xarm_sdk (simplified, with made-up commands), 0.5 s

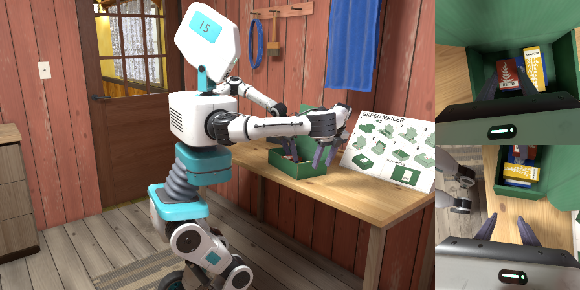R 510 -192 860, 0 34 -94, 100 0 0, 58. L 537 60 811, 34 0 -94, 0 -100 0, 53. Base. Camera -404 -1256 1357, 36 89 -29, 92 -38 -1
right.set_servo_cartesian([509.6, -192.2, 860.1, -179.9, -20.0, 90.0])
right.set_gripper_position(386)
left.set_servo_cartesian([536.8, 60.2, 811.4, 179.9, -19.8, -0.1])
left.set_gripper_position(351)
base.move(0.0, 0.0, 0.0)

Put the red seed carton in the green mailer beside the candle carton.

right.set_servo_cartesian([509.6, -192.4, 860.0, -179.9, -20.0, 90.0])
left.set_servo_cartesian([536.9, 60.3, 792.4, 179.8, -19.9, -0.1])
left.set_gripper_position(292)
base.move(-0.2, 0.0, 0.0)
